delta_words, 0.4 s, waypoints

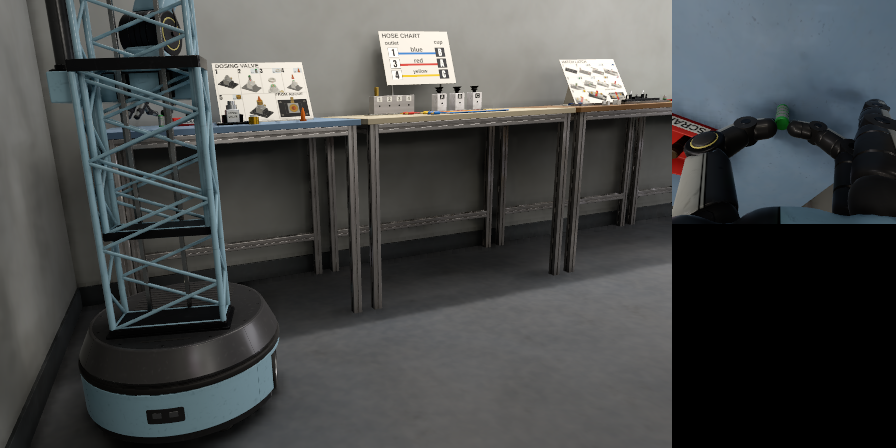R -703 12 1992, -1 100 0, -65 0 -76, 12, tips 0 -21 158, 30 109 169, 0 14 160, -30 112 167. Base. Camera 922, -1 24 97, 100 4 0

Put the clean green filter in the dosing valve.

R right 30 up 30 away 10 tipaway 0 close 12t500505498i500499500m500493496r500487507 B500500501
